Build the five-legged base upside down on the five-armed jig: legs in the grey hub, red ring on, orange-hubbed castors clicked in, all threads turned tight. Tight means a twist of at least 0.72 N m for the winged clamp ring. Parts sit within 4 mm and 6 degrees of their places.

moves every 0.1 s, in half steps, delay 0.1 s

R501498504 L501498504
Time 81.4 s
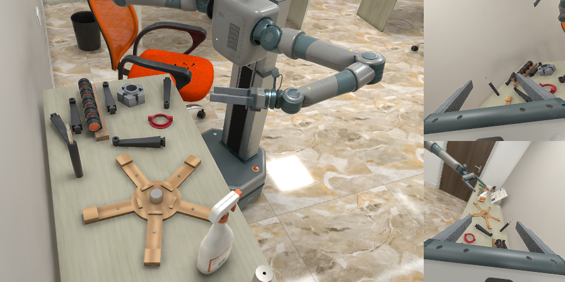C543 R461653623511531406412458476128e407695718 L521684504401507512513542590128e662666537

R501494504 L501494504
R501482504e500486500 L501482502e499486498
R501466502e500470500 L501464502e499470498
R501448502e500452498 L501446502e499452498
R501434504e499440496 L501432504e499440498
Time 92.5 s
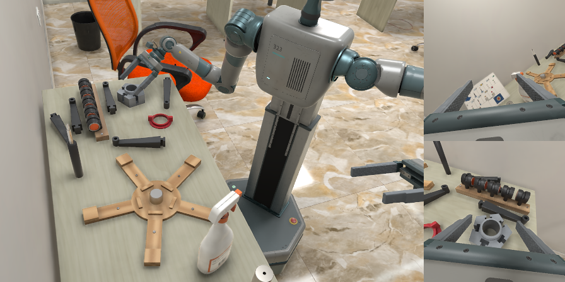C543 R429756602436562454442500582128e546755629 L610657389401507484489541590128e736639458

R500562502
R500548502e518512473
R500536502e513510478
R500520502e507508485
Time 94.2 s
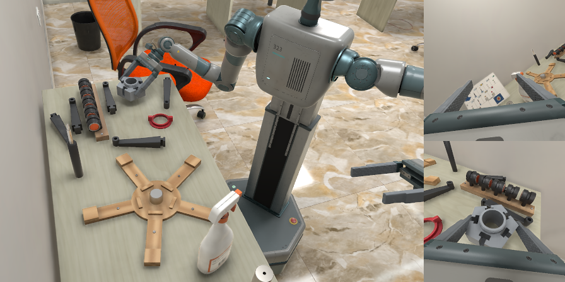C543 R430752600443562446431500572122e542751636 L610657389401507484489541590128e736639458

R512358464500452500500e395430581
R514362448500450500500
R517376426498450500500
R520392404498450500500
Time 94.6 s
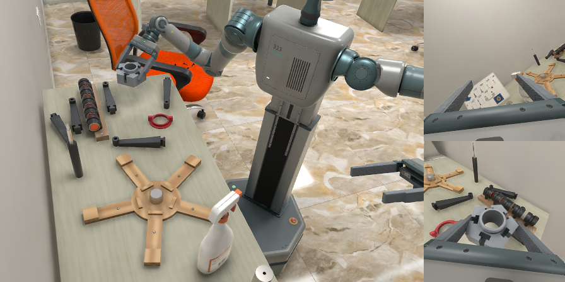C543 R432732595457562434416499554122e529743646 L610657389401507484489541590128e736639458

R523424382498450500500
R526454369500450500500
R528480359498452501500
R533496356498452501500
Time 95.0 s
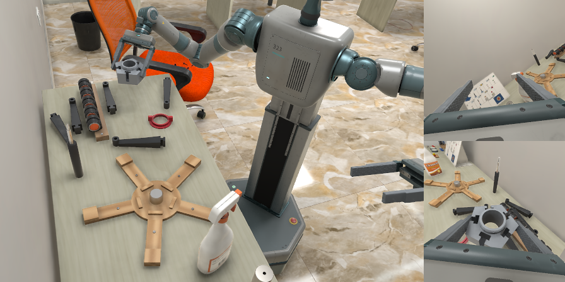C543 R435721576477562425404500529122e512735649 L610657389401507484489541590128e736639458

R539508357498452500500
R543514358498450500500e425492452
R546518361500452500500e426494448
R550522362498452500500
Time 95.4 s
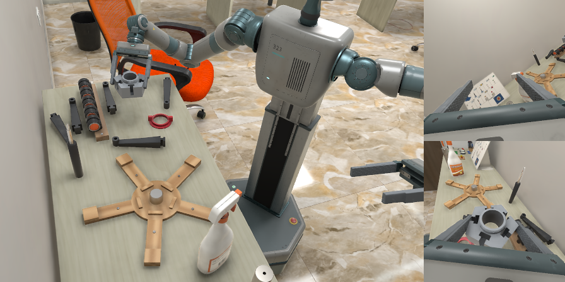C543 R441722550500562421400500500122e497732641 L610657389401507484489541590128e736639458

R554526365500452502500
R556528365498452500500
R557530367498450500500
R559530368498450500500
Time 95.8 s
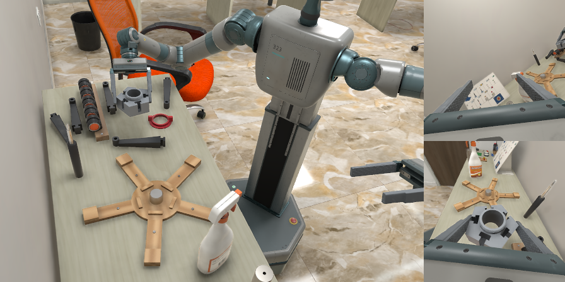C543 R450727529521562424404500473122e485730632 L610657389401507484489541590128e736639458

R561532370498452501500e432498402
R561532370498452501500e437502389
R560532372498452501500e443508374
R561530370498452500500e448506361
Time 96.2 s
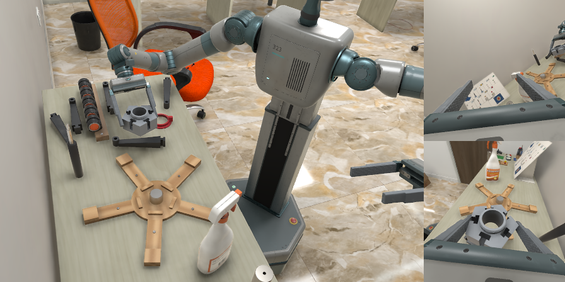C543 R459732508541562433414500448122e474730616 L610657389401507484489541590128e736639458

R561530370500452500500e457508348
R559526370500452500500e465506338
R559524370500452502500e474502330
R557520369498454501500e483496326
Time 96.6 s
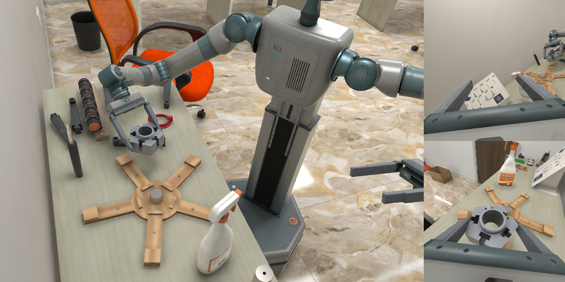C543 R468737488557562446431501428122e468731592 L610657389401507484489541590128e736639458

R555514369498462501500e494492330
R551510366498472501500
R549514368500484502500
R544524373
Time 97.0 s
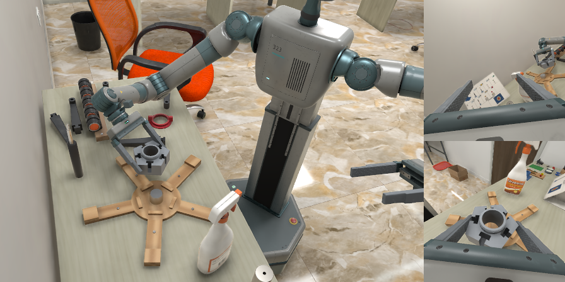C543 R475740469566561457445500417122e467730572 L610657388401507484489541590128e737638458

R536542397
R526556424
R514560458
R504554481
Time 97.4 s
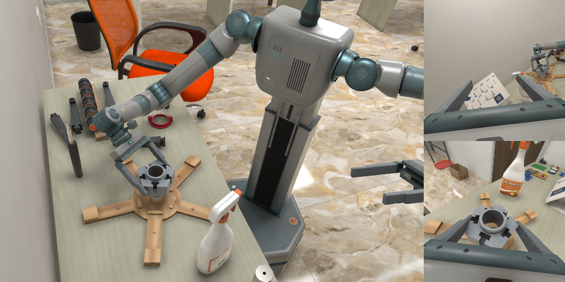C543 R481748452567562458447500415122e471730554 L610657388401507484489541590128e737638459

R501536496
hold
R500504502
hold
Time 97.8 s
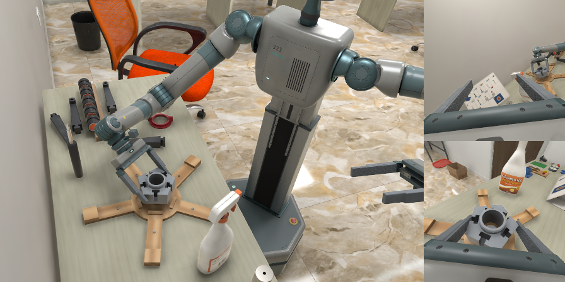C543 R482753451566562458446500416122e473731554 L610657388401507484489541590128e737638459

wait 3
R499496504
hold
hold
R497504503499500498500
R497512503
R497522503e512510494
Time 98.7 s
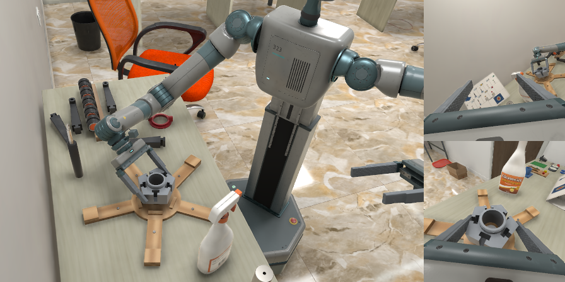C543 R481753451566562458446500416122e472731554 L610657388401507484489541590128e737638459

R500530502
R500534502
R500536502
R499534504
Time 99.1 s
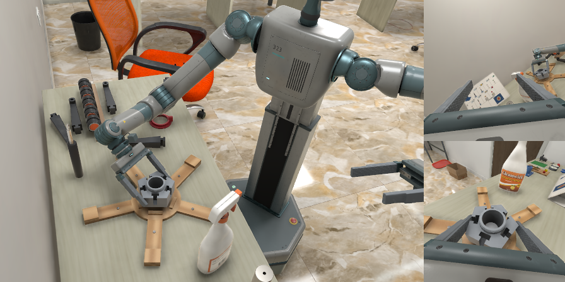C543 R481758451567561458446500416122e474733554 L610657388401507484489541590128e737638459

R499530504
R499524504
R499516504
R499508504
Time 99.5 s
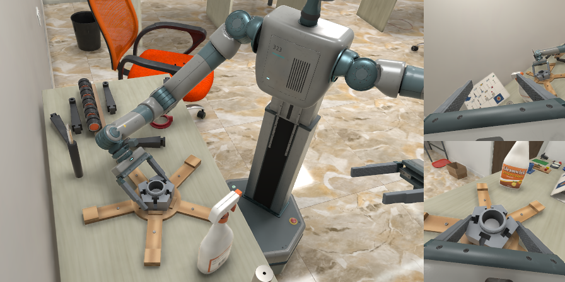C543 R481763451567561457446500416122e475734554 L610657388401507484489541590128e737638459

hold
hold
R499500504500500500510
R499498504
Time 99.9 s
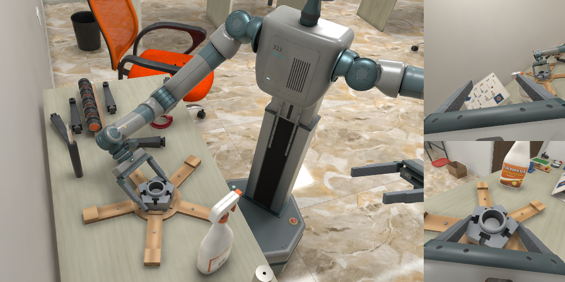C543 R481763451567561458446500416127e475734554 L610657388401507484489541590128e737638458

hold
R500492502
R501474502
R501452504498498500500
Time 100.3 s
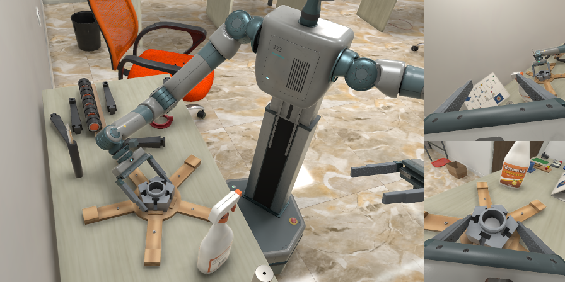C543 R481763451567561458446500416128e475734554 L610657388401507484489541590128e737638458

R501426521498490500500
R502412546498480500500
R502422582500466500500e449454525
R504444618500456500500e433440552
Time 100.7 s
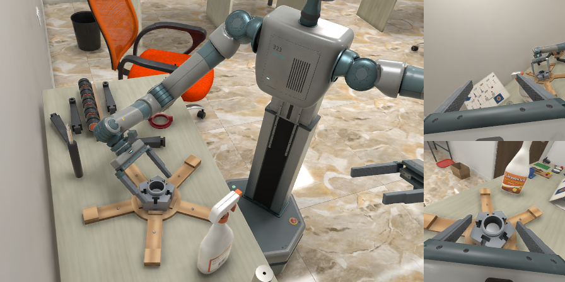C543 R482751456570561463453499412128e471730556 L610657388401507484489541590128e737638459

R501468640500450500500e424428573
R498484651500448498500e424420581
R497494655500448498500e431420578
R497498655500448498492e442424575
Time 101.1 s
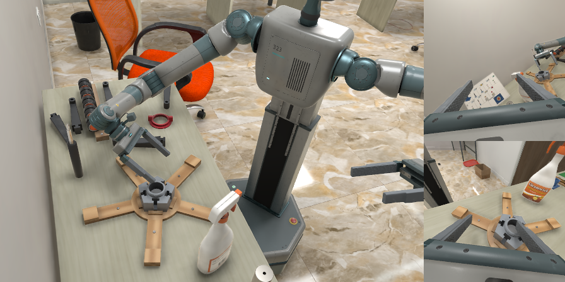C543 R482747478577562483479499402128e459718568 L610657389401507484489541590128e737638459

R497500655502446499500e449424570
R497500655502446499483e455422563
R495502657502446499500e459424560
R495502657500446498490e466426560
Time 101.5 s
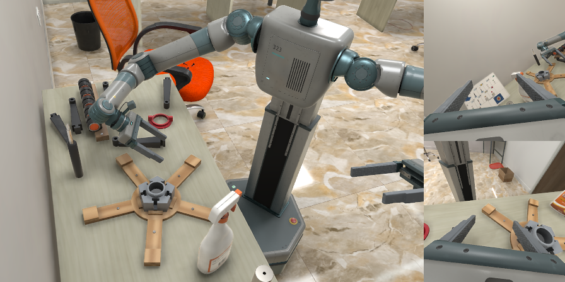C543 R481747501578562506507500400109e451706580 L610657388401507484489541590128e737638458

R493504654500446498500e470430557
R493504654500446498489e477436556
R493504654500448500500e479436555
R491504654500448500489e484438554
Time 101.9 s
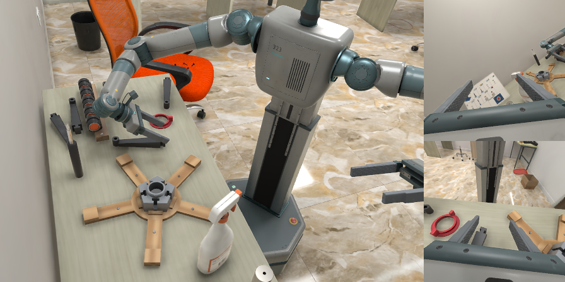C543 R480748525574561528536500407088e447696590 L610657389401507484489541590128e737639458

R491504654500448500500e489446555
R492506652502446500489e492446554
R490506652502446500500e497456557
R490506650502446500496
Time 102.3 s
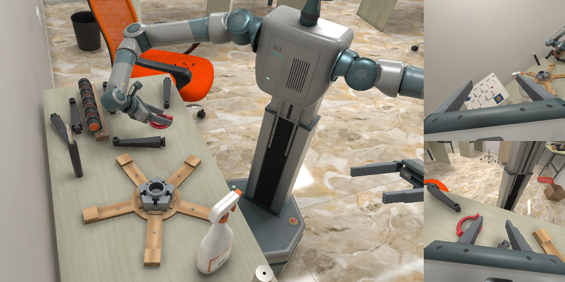C543 R479749549563562548561500420066e445687599 L610657389401507484489541590128e737639458

R488504649500448498500
R489506647500448498500
R489506647500448500500
R489506645500448500500
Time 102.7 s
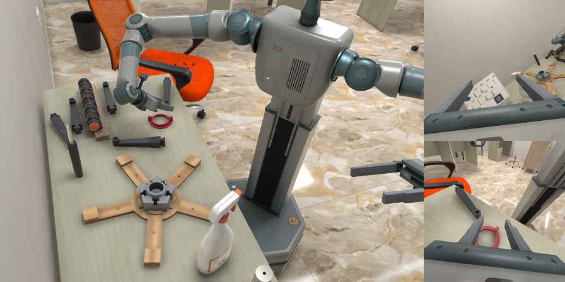C543 R477751572547562563581500441062e447682610 L610657389401507484489541590128e737639458

R489506645500446500500
R489508645502446500500
R488508643502448500500
R490510643500448500500
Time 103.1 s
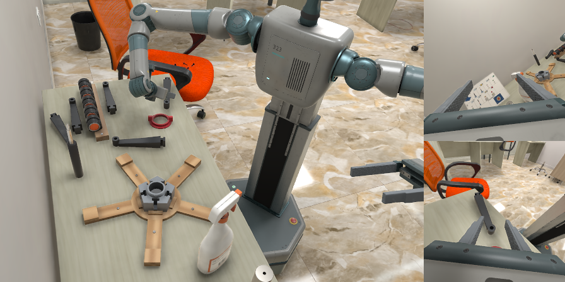C543 R475752595526561574594500466062e450676622 L610657389401507484489541590128e736639458

R488510641500448500500
R491510637500448500500
R492508625500454500500
R494508607500460500500
